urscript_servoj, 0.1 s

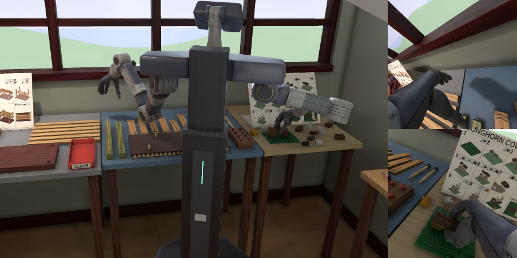R joints 91 77 -105 97 106 -45 -19, 426 -322 49, -11 31 -95, 94 33 0, 31, tips 15 24 124, 23 70 125, 6 71 124, -10 43 56, -22 42 51. L joints 34 48 16 90 -19 -99 3, 433 580 167, 0 0 -100, -50 -87 0, 96, tips 15 12 123, 21 -106 124, 4 -106 125, -13 -107 122, -28 -104 102. Torso joints 523. Base. Camera -1414 -141 804, 91 13 -39, 16 -99 3
servoj([1.5846, 1.3506, -1.8317, 1.6911, 1.8472, -0.7871, -0.3331]) # right
rq_move(172) # right
set_thumb([0.015, 0.024, 0.124]) # right
set_index([0.023, 0.070, 0.125]) # right
set_middle([0.006, 0.071, 0.124]) # right
set_ring([-0.010, 0.043, 0.056]) # right
set_little([-0.022, 0.042, 0.051]) # right
servoj([0.5911, 0.8369, 0.2725, 1.5658, -0.3238, -1.7200, 0.0476]) # left
rq_move(0) # left
set_thumb([0.015, 0.012, 0.123]) # left
set_index([0.021, -0.106, 0.124]) # left
set_middle([0.004, -0.106, 0.125]) # left
set_ring([-0.013, -0.107, 0.122]) # left
set_little([-0.028, -0.104, 0.102]) # left
set_torso([0.523])
set_base([0.000, 0.000, 0.0000])

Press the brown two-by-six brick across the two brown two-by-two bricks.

servoj([1.5854, 1.3535, -1.8302, 1.6957, 1.8460, -0.7867, -0.3273]) # right
rq_move(165) # right
set_thumb([0.016, 0.023, 0.124]) # right
set_index([0.023, 0.072, 0.125]) # right
set_middle([0.006, 0.072, 0.124]) # right
set_little([-0.021, 0.041, 0.052]) # right
servoj([0.5913, 0.8360, 0.2728, 1.5662, -0.3234, -1.7195, 0.0473]) # left
set_base([0.000, 0.000, -0.0004])
